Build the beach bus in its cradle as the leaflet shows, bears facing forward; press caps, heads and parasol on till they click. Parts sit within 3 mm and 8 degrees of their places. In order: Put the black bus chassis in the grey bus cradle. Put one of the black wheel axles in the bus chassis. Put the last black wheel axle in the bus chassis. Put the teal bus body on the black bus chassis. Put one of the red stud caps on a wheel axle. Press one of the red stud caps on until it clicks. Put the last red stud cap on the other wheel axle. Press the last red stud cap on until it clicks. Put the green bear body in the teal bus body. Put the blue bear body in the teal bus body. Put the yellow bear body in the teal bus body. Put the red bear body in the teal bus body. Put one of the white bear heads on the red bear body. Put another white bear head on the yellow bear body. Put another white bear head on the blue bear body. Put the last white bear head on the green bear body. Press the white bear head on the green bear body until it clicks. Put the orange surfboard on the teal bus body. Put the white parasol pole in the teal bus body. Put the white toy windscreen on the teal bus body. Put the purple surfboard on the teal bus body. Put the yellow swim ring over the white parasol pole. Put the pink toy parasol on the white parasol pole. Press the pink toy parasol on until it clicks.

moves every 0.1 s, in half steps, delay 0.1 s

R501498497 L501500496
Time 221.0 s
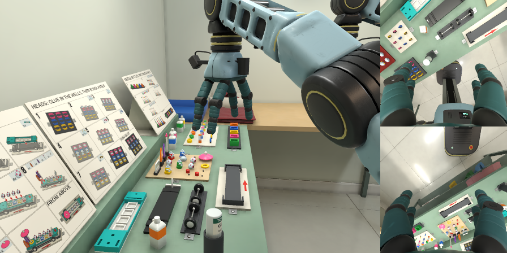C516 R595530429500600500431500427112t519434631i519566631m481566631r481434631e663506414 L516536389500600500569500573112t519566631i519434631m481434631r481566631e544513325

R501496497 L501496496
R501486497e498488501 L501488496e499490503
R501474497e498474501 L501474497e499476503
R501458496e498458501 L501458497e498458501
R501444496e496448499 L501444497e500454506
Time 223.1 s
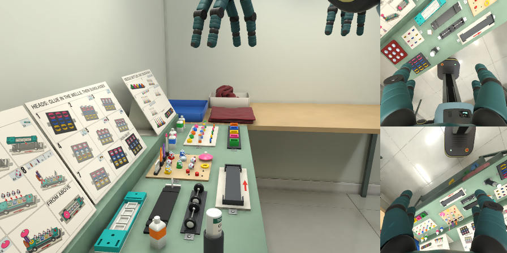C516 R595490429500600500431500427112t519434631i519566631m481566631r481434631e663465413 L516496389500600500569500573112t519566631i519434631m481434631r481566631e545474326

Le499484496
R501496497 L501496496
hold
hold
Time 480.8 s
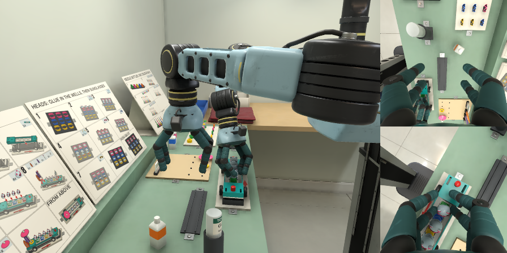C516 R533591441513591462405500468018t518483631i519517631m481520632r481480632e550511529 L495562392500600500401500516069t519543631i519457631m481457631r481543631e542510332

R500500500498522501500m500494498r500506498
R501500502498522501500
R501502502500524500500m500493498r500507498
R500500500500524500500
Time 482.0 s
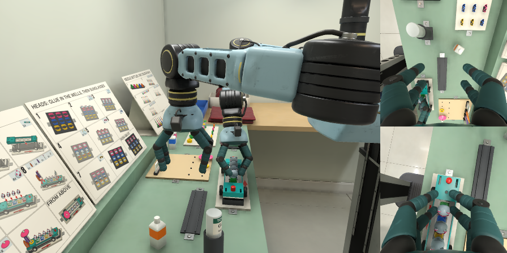C516 R532591441501591459400500498018t518483631i519518631m481519632r481481631e551507529 L495562392500600500401500516069t519543631i519457631m481457631r481543631e542510332

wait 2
R503498501m500489496r500511497
R503496501
R503494501
R503494501m500488496
Rr500512496
hold
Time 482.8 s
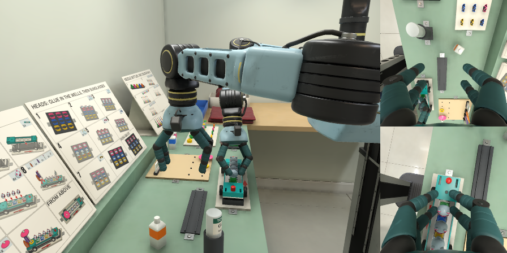C516 R532590441501591459400500498018t518483631i519518631m481519631r481481632e551506529 L495562392500600500401500516069t519543631i519457631m481457631r481543631e542510332

Rr500513496
Rm500487496
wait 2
Rm500486495r500514495
R503502501
R503504501
R503506501m500485495
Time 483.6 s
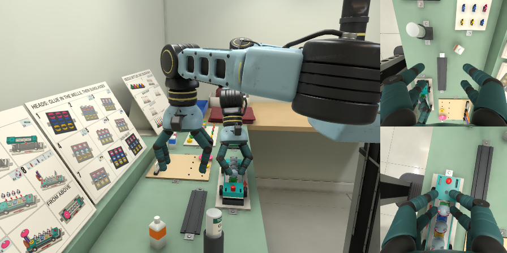C516 R532591441501591459400500498018t518483631i519518631m481519631r481481631e551506529 L495562392500600500401500516069t519543631i519457631m481457631r481543631e542510332

Rr500515495
hold
hold
Rt500489500i500511500m500496496r500504496
Rm500497496r500502496
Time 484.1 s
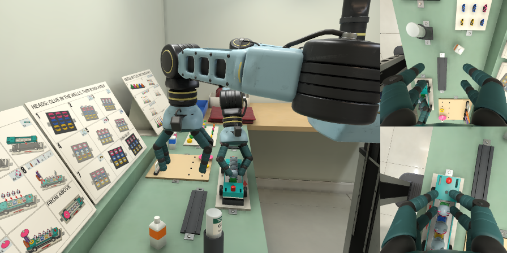C516 R532591441501591459400500498023t518480631i519520631m481520631r481481631e551507529 L495562392500600500401500516069t519543631i519457631m481457631r481543631e542510332

Rm500499497r500501497
Rm500500498r500499498
Ri500501500m500501499r500498500
Rm500502500r500497500
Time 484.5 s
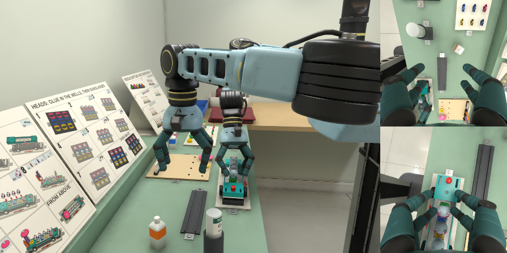C516 R532591441501591459400500498040t518472631i519528631m481521629r481479629e551507529 L495562392500600500401500516069t519543631i519457631m481457631r481543631e542510332

Rm500504501r500495501
Rm500506502r500494502
hold
hold
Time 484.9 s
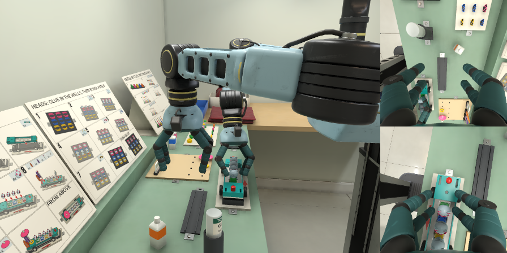C516 R532591441501591459400500498040t518472631i519528631m481526630r481473630e551507529 L495562392500600500401500516069t519543631i519457631m481457631r481543631e542510332

R503478501m500502501e504484501
R499458504
R480446520500502500500
R458450538500506500500
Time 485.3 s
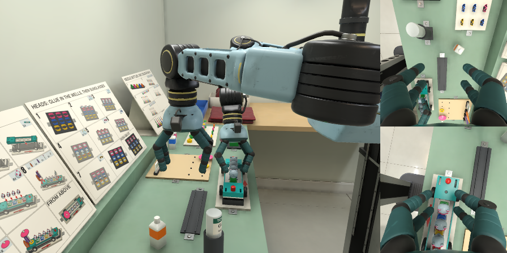C516 R531586442500591459400500499040t518472631i519528631m481528631r481473631e552504530 L495562392500600500401500516069t519543631i519457631m481457631r481543631e542510332

R431466563500508500500
R412484580502510499500t500506500i500494500m500494500r500505500
R400494589502510499500t500512500i500488500m500488500r500511500
R395498593502510499500t500512500i500488500m500488500r500511500e510522522
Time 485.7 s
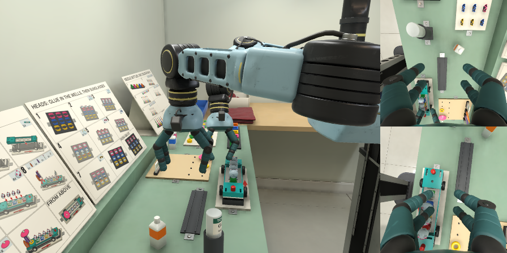C516 R517582453499592460400500504029t518478631i519523631m481523631r481477631e556506537 L495562392500600500401500516069t519543631i519457631m481457631r481543631e542510332

R395500593503510501500t500502499i500496499m500496499r500503499
R396500595503510501500t500506498i500489497m500489497r500510497
R396500595503510501500t500502500i500497499m500497499r500502500
R394500595503510501500t500507499i500490497m500490497r500509498
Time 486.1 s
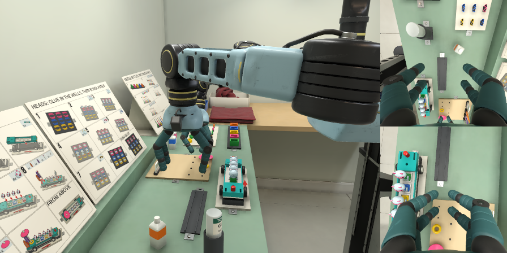C516 R499582469497592460400501509011t518486630i519513630m481513630r481486629e557510539 L495562392500600500401500516069t519543631i519457631m481457631r481543631e542510332

R394500595503510501500t500510496i500486494m500486494r500514494
R395500593503510503500t500500501i500500501m500500501r500500501
R400502589503510503500t500495502i500508503m500508503r500494503
R409506579503510503500i500509504m500509504
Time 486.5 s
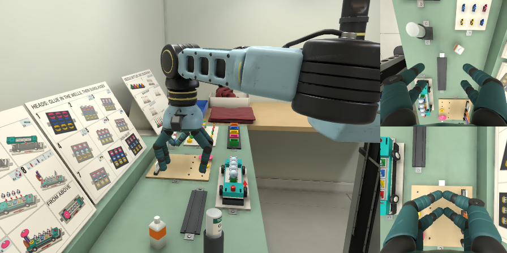C516 R481582485495592461401501515005t518488630i519510629m481510629r481489629e553515535 L495562392500600500401500516069t519543631i519457631m481457631r481543631e542510332

R429514564503510501500t500497501
R449518546
R472516527
hold
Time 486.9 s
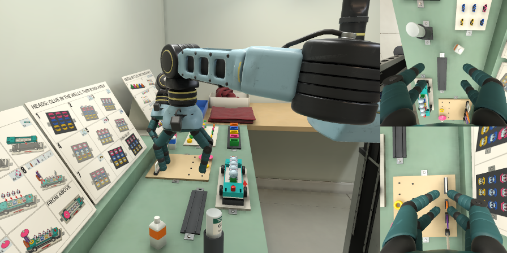C516 R471585494494592462402501518013t518485631i519514631m481515631r481485631e549520528 L494562392500600500401500516069t519543631i519457631m481457631r481543631e542510332

hold
hold
hold
R504508499503496501500
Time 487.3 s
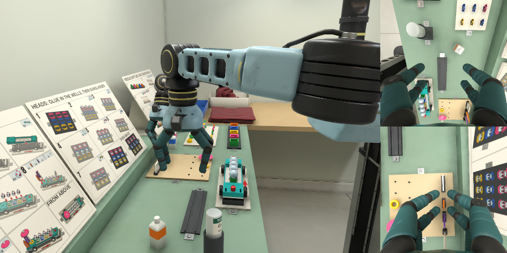C516 R470585494493592463402500519013t518485631i519514631m481515631r481485631e549520528 L495562392500600500401500516069t519543631i519457631m481457631r481543631e542510332

R503518497503494501500
R503530497503494501500
R502534499
R503534501
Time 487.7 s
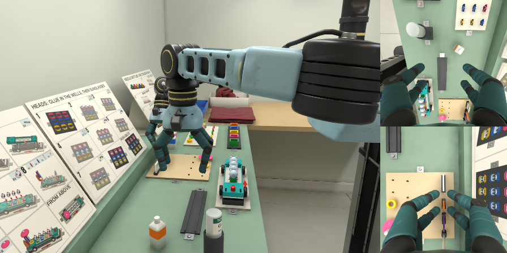C516 R470589494494593463401500516013t518485631i519514631m481515631r481485631e548522526 L495562392500600500401500516069t519543631i519457631m481457631r481543631e542510332

R503532501
R504522501
hold
hold
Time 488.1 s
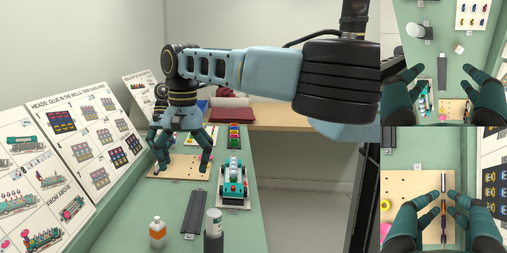C516 R470594494494593464401500516013t518485631i519514631m481515631r481485631e548524525 L495562392500600500401500516069t519543631i519457631m481457631r481543631e542510332

Rt500505500i500495500m500495500r500504500
hold
Rt500505500i500495500m500495500r500504500
Rt500505500i500495500m500495500r500504500
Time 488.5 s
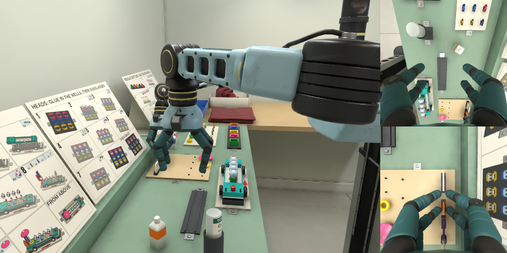C516 R470594494494593464401500516004t518490631i519510631m481511631r481489631e548524525 L495562392500600500401500516069t519543631i519457631m481457631r481543631e542510332

Rt500505500i500495500m500495500r500504500
Rt500505500i500495500m500495500r500504500
Rt500503499i500495498m500494498r500505498
Rt500505497i500491495m500491495r500509496
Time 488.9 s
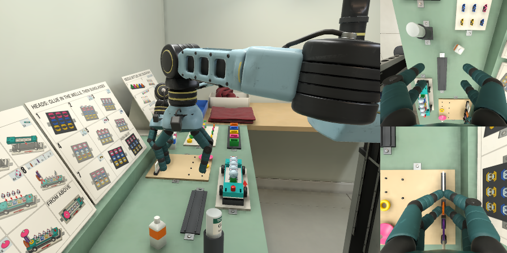C516 R470594494494593464401500516000t518494631i519507631m481507632r481491631e548524525 L495562392500600500401500516069t519543631i519457631m481457631r481543631e542510332

Rt500502498i500496497m500495497r500504498
Rr500504498
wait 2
R502480499
R502458499
R503432501e500462506
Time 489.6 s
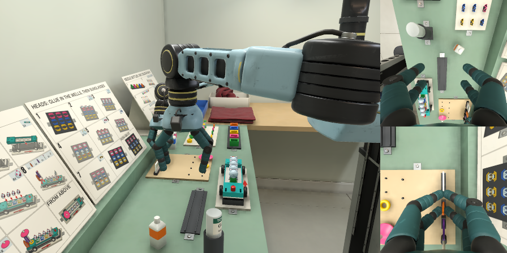C516 R470592494494593464401500516000t518494630i519507630m481507631r481491631e548523526 L495562392500600500401500516069t519543631i519457631m481457631r481543631e542510332

R508416497
R523408481t500501499
R542412457
R563436433
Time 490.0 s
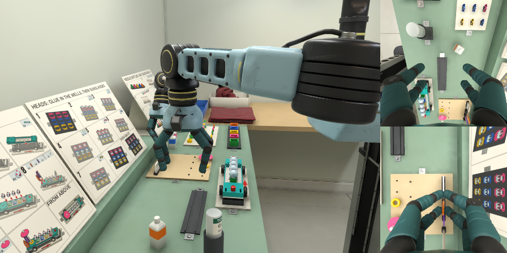C516 R473577491493593464401499516000t518493630i519507630m481507631r481491631e550514530 L495562392500600500401500516069t519543631i519457631m481457631r481543631e542510332

R578464415i500497499
R589486404497500499500e522466526
R592496401t500502500i500496499
R593500399
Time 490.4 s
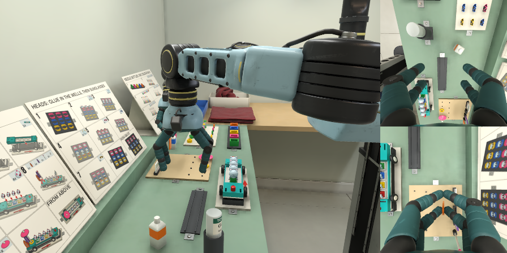C516 R484573478493593464401499516000t518493630i519507630m481507631r481491631e554507535 L495562392500600500401500516069t519543631i519457631m481457631r481543631e542510332

R593500399
R593500399
R593500399e494470479
R594500400499500498500
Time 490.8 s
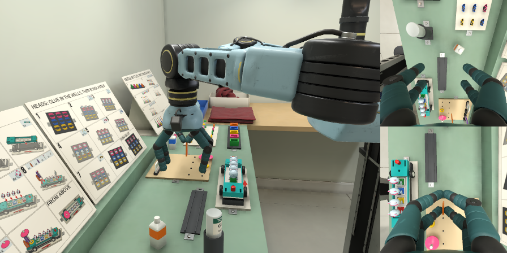C516 R499573461493593464401499516000t518493631i519506631m481507631r481491631e555503534 L495562392500600500401500516069t519543631i519457631m481457631r481543631e542510332

R594500400
R594500400499502498500
R592500401
R592500401
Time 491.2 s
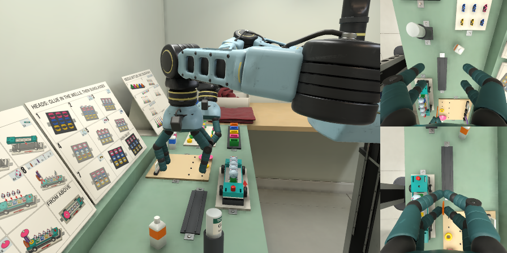C516 R514573444493593464401499517000t518493631i519506631m481507631r481491631e552497527 L495562392500600500401500516069t519543631i519457631m481457631r481543631e542510332

R589504404497500499500
R577518417e482480432
R562534435
R542544457
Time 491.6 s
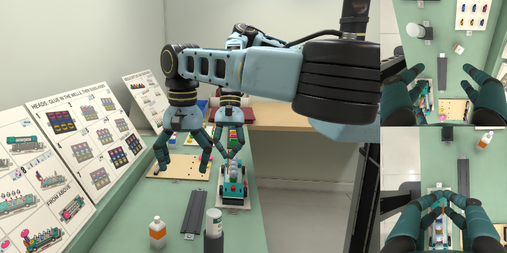C516 R529576427493593464402500518000t518493631i519506631m481507631r481491631e549493515 L495562392500600500401500516069t519543631i519457631m481457631r481543631e542510332

R524546479
R512532492
hold
hold
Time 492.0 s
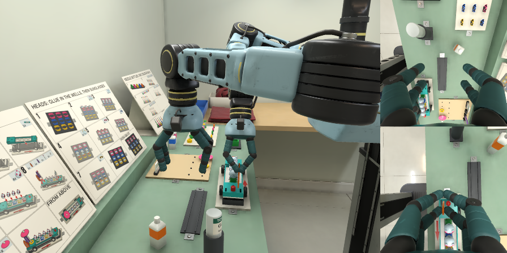C516 R532582424494593463402500517000t518493631i519506631m481507631r481491631e548494511 L494562392500600500401500516069t519543631i519457631m481457631r481543631e542510332

R503500501
hold
hold
R507502502500502500500
R511506502
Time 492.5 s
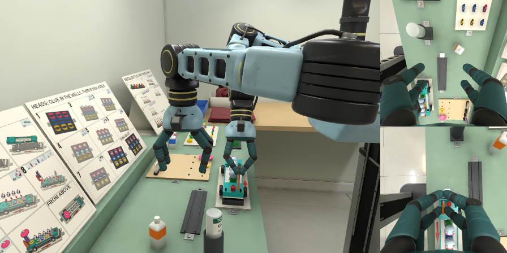C516 R532582424494593463402500518000t518493631i519506631m481507631r481491631e548495511 L495562392500600500401500516069t519543631i519457631m481457631r481543631e542510332

R511508502
R509510501
R505510502
R504510501
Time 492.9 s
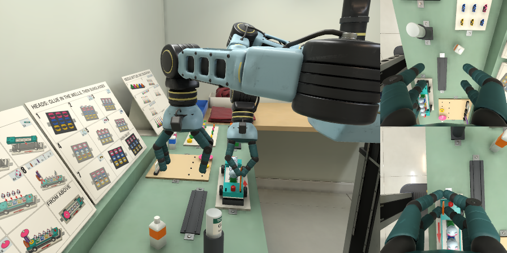C516 R533584424493593463402500518000t518493631i519506631m481507631r481491631e547495510 L495562392500600500401500516069t519543631i519457631m481457631r481543631e542510332

R503506501
hold
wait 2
R503506501
R503512501
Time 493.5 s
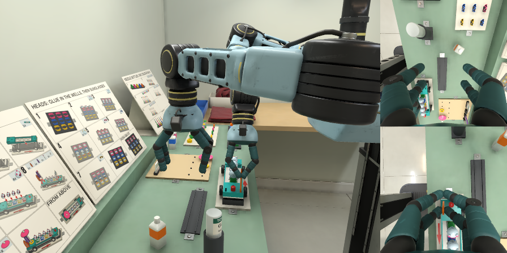C516 R533585424493593463402500518000t518493631i519506631m481507631r481491631e547495510 L495562392500600500401500516069t519543631i519457631m481457631r481543631e542510332

R503516501
R503514501
hold
hold
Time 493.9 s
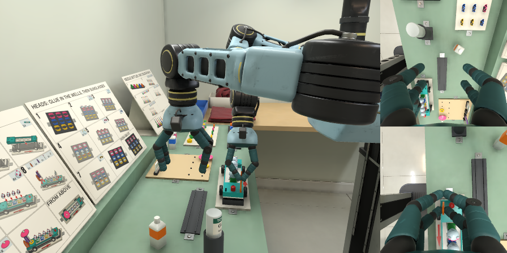C516 R533587424494593463402500518000t518493631i519506631m481507631r481491631e547496509 L495562392500600500401500516069t519543631i519457631m481457631r481543631e542510332

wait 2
Ri500498498m500497498r500503498
Rt500498499i500502499m500501499r500500499
Rt500493500i500507500m500506500r500496500
Rt500492501i500508501m500507501r500495501
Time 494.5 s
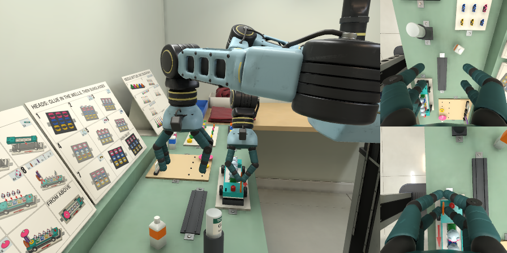C516 R533587424493593463402500518002t518491630i519509630m481509631r481490630e547496509 L495562392500600500401500516069t519543631i519457631m481457631r481543631e542510332

Rt500494501r500495501
Rm500503500
hold
hold
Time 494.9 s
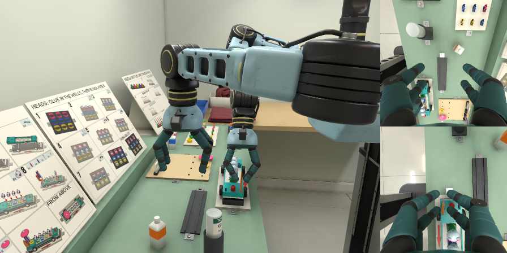C516 R533587424493593463402500518013t518485631i519514631m481514631r481485631e547496509 L495562392500600500401500516069t519543631i519457631m481457631r481543631e542510332

hold
hold
R501480502
R501458504
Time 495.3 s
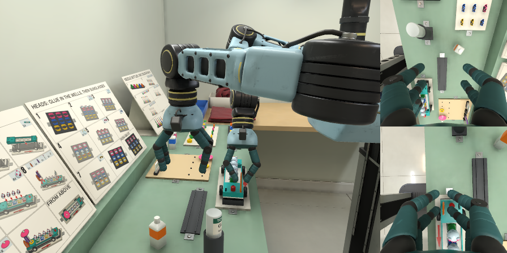C516 R533587424493593463402500518014t518485631i519515631m481515631r481485631e547496509 L495562392500600500401500516069t519543631i519457631m481457631r481543631e542510332

R501436504497502499500
R499428509497504499500
R481436536497506499500
R460452567498506501500t500498500i500502500m500503500r500498500
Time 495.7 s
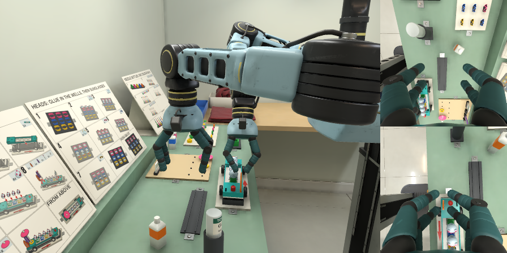C516 R533577425493592463402501520014t518485631i519515631m481515631r481485631e549492515 L495562392500600500401500516069t519543631i519457631m481457631r481543631e542510332

R443472595498506501500e530506585
R435488608498508501500i500502500m500502500
R430496614498508501500
R430500614498508501500
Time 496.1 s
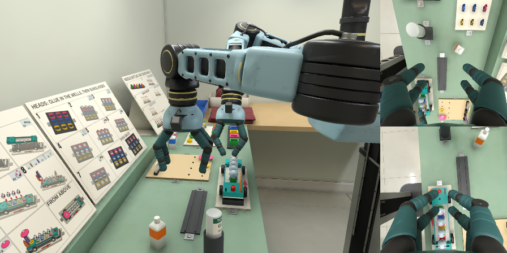C516 R523572440491592461403501524018t518483631i519517631m481517631r481483631e555494530 L495562392500600500401500516069t519543631i519457631m481457631r481543631e542510332

R430500614500508500500
R431500616500508500500
R431500616500508500500
R429500617499508503500e528526543
